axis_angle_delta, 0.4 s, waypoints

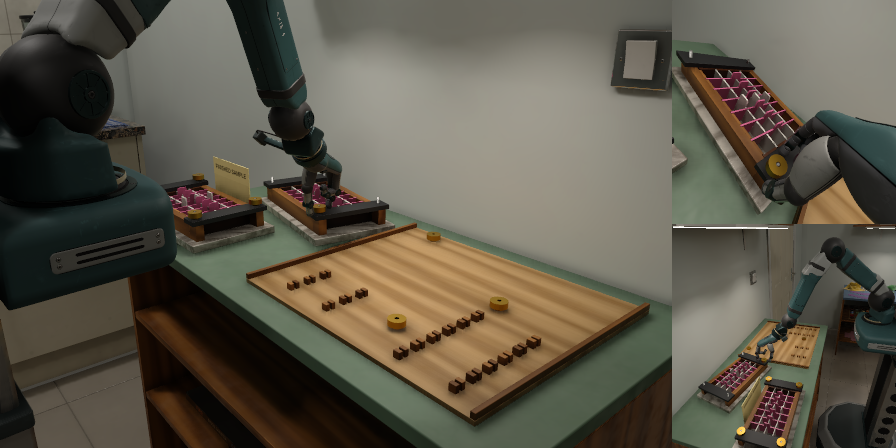R 589 218 898, 1 18 -98, 99 13 4, 24, tips 15 20 124, 15 74 126, 6 44 74. Base. Camera -125 -663 1254, 61 72 -33, 76 -65 -1

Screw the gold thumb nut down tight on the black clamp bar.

position: 0.0 0.4 0.2; rotation: -0.59 -0.11 0.80 25.4; gripper: 2.4; thumb: 0.0 0.0 0.0; index: 0.0 0.0 0.0; middle: 0.0 0.0 0.0
base: 0.0 0.0 0.0
